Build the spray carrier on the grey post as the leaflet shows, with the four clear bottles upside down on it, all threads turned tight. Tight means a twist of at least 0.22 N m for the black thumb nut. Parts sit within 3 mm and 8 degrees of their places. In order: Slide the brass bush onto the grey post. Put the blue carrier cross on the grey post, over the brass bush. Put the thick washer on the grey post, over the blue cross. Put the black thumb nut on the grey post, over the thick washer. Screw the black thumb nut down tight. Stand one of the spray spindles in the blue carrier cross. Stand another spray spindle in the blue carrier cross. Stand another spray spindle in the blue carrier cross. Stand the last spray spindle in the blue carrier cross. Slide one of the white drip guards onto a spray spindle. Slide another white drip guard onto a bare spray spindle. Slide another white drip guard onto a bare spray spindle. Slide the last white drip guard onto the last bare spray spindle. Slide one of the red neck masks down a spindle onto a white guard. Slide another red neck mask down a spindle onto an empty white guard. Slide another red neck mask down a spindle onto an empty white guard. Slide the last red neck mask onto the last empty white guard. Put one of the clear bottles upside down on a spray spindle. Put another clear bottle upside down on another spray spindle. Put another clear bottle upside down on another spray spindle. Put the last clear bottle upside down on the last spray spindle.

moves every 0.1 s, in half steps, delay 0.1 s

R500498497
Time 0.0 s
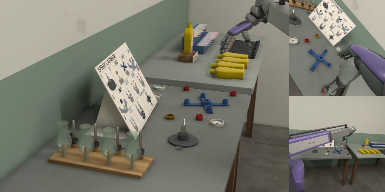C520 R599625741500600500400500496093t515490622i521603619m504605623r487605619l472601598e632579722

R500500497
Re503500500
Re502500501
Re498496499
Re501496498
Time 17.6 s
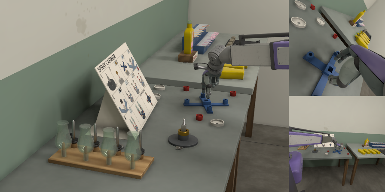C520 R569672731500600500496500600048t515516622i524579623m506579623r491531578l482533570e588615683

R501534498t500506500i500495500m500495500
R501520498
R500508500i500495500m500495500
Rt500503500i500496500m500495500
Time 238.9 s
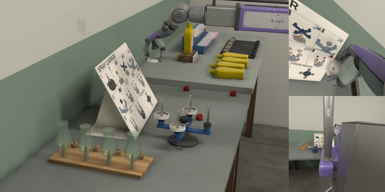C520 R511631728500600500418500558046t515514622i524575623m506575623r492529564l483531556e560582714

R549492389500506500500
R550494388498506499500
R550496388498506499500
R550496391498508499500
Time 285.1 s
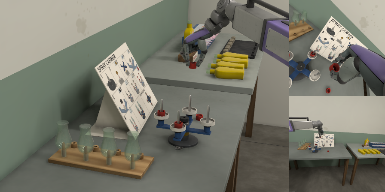C520 R543617658500600500405500531020t515529622i524563623m506565622r493529564l483531556e579569630

hold
hold
R499524494
R497550490
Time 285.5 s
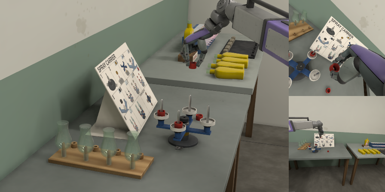C520 R543617659500600500405500531020t515529622i524563623m506565622r493529564l483531556e579569630

R497572488500498500500
R497578488
R497572490
R497556490t501512496i499494499m501494498
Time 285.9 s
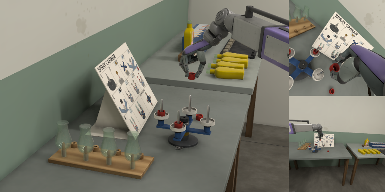C520 R543629657500600500405500530020t514529622i524563623m506565622r493529564l483531556e579579629

R498532493
hold
R501500498i499495499m500495498
R501498498
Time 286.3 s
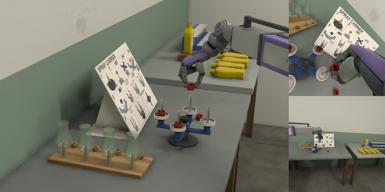C520 R542637656500600500405500530020t514529622i524563623m507565622r493529564l483531556e578586627

hold
R500508497
R501524496
R500534493
R501530496
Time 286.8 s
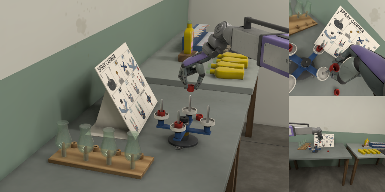C520 R542639656500600500405500530020t514529622i524563623m507565622r493529564l483531556e578588627

R501528498
R500532500
R501542498t502512497m499494498
R501552498
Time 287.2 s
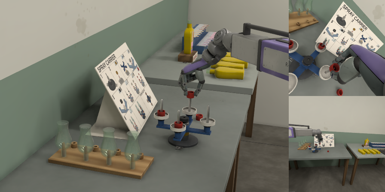C520 R542645655500600500405500530020t514529622i524563623m507565622r493529564l483531556e579593627

R501554498
R500550500
R500536500t501506499i499497500m500497499r500500499
R500522497t499500500i501500500m501500500r500500499l500500499
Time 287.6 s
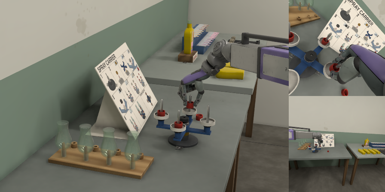C520 R542656655500600500405500530020t515529622i524563623m506565622r493529564l483531556e578603627

R501508498t500499500i500501500m500501500r499500500l499500500
Ri500501500r499500500l500500501
R500500500t500499499i499501500m500502500r500500501l500500501
Ri500502500m500502500r501500500
